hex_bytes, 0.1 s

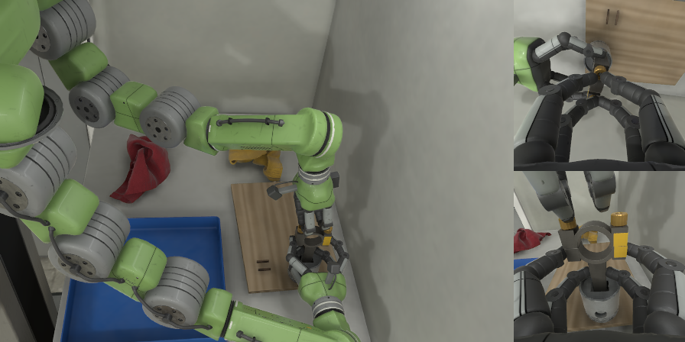R 213 890 670, -9 9 99, 100 4 9, 66, tips 17 -45 146, 18 38 145, -18 15 145, -18 -19 147. L 200 818 678, 16 99 4, -23 0 97, 2, tips 20 8 144, 18 -10 145, -18 -5 145, -18 4 145. Base. Camera 1011, 7 71 70, 99 -10 0

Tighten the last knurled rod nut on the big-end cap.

80080080080080080097480080080080080080080080080080080080080080080080E7FE83BFFF800800800800800800800800800800800800800800800
